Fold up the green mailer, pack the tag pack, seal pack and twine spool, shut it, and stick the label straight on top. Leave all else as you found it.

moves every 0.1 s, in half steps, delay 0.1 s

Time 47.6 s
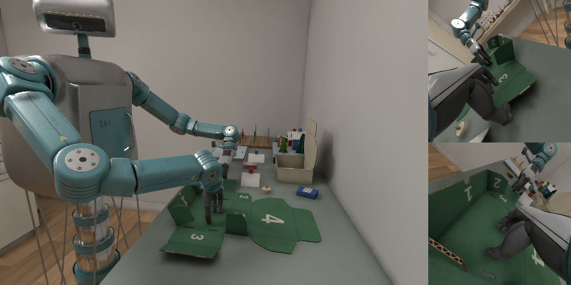C514 R499601422501600500530500595053t516511624i521579625m504579625e434544360 L509597483498599487520513597030t517486608i516424608m506456574e457546545

L495478456t498493497
L511480478
L534484499498498502500
L567488489498488502500
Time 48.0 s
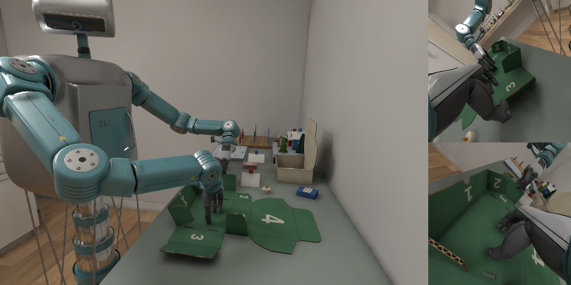C514 R499601421501600500530500595053t516511624i521579625m504579625e434544360 L509591478497599487520514597025t516480605i516424608m506456574e459545544

L589500464500478500500t499500500
L588528444500474500500t499501500
L574554440500472500500
L547562452502472500500t500502501
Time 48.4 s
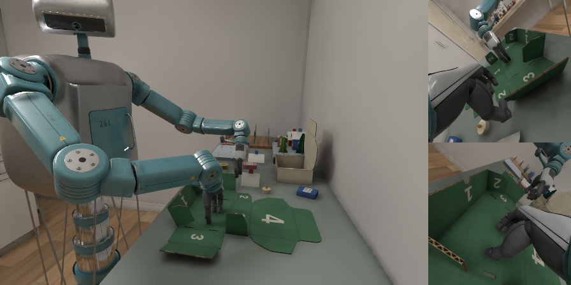C514 R499601421501600500530500595053t516511624i521579625m504579625e434544360 L524591472498599486507515599024t515479605i516424608m506456574e467543532

L524554470502472498500t501503501
L510532484500482498500
hold
L504504499
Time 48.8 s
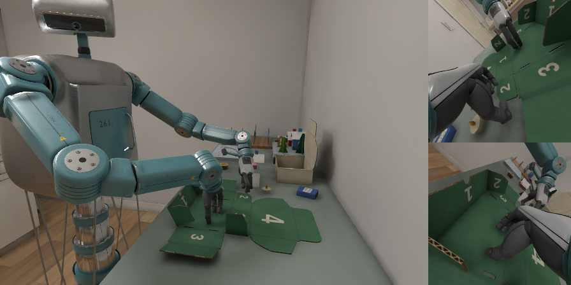C514 R499601421501600500530500595053t516511624i521579625m504579625e434544360 L530601465501599486490514598027t516482606i516424608m506456574e467545523

hold
hold
hold
hold
L503516495
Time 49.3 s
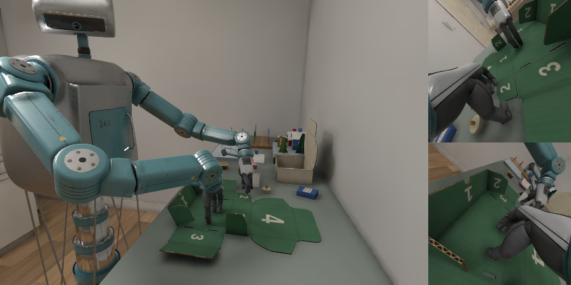C514 R499601421501600500530500595053t516511624i521579625m504579625e435544360 L530601465501599486490515598027t516482606i516424608m506456574e467545524

L503528491
L500522488
L500510488
L500506488
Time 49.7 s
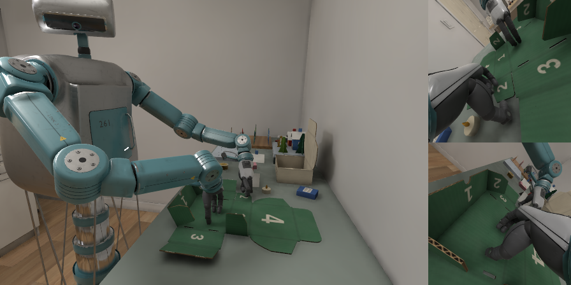C514 R499601421501600500530500595053t516511624i521579625m504579625e435544360 L530605464501599485490515598027t516482606i516424608m506456574e467546521

L499506484
L500502486
L500496488
L500488490t501499500
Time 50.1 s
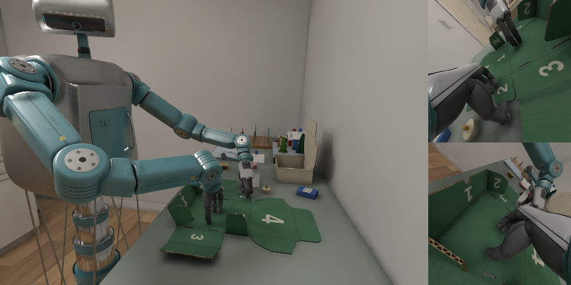C514 R499601422501600500530500595053t516511624i521579625m504579625e435544360 L530605462501599486489514598028t515484607i516424608m506456574e467546520

L500476488e502494514
L499468482t502498499
L498462476t502497499
L495460466t502496498
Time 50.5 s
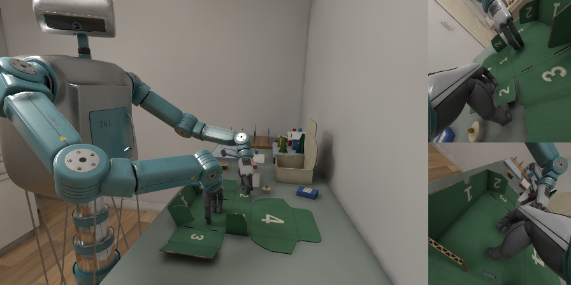C514 R499601422501600500530500595053t516511624i521579625m504579625e435544360 L530600461502599486490514598029t515485608i516424608m506456574e468545523

L493464459
L492472449t502496498
L489482443
L489494441t501498499
